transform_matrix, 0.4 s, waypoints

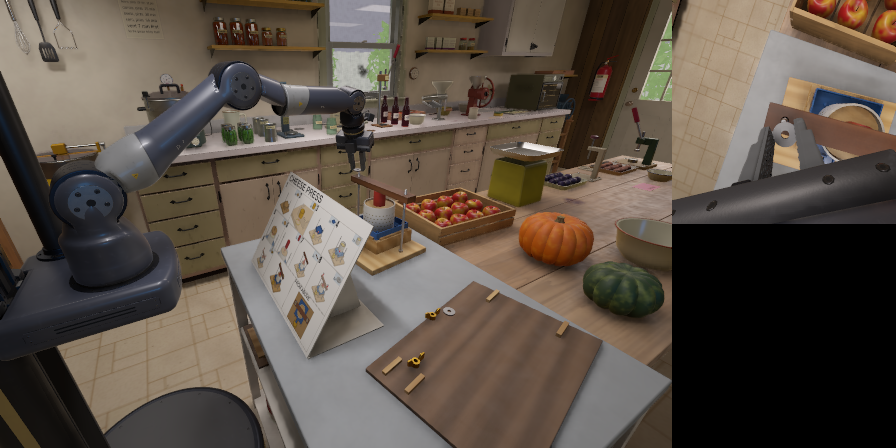R 763 144 251, 26 20 -95, 60 -80 0, 25. Base. Camera 201 -735 541, 43 79 -43, 88 -48 -1
matrix: 0.757 0.599 0.260 0.763 0.567 -0.800 0.196 0.144 0.326 -0.001 -0.946 0.251; gripper: 0.025
base: 0.000 0.000 0.000

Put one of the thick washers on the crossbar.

matrix: 0.756 0.600 0.260 0.771 0.567 -0.800 0.198 0.150 0.327 -0.002 -0.945 0.246; gripper: 0.021
